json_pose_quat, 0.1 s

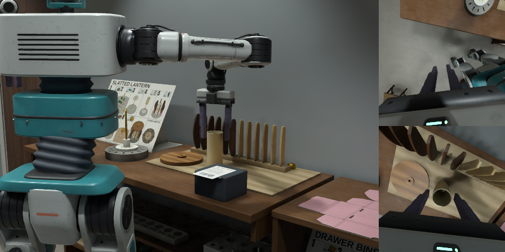R 406 -398 120, 0 0 -100, -33 -94 0, 80. L 300 299 308, 0 0 -100, -26 -97 0, 30. Base. Camera -1257 -539 482, 97 14 -19, 14 -99 0
{"right": {"position": [0.406, -0.398, 0.120], "rotation": [0.001, 0.986, -0.167, -0.002], "gripper": 0.080}, "left": {"position": [0.300, 0.299, 0.308], "rotation": [0.000, 0.992, -0.129, 0.001], "gripper": 0.030}, "base": [0.000, 0.000, 0.000]}

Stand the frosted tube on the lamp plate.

{"right": {"position": [0.406, -0.397, 0.120], "gripper": 0.051}, "left": {"position": [0.299, 0.299, 0.309]}}
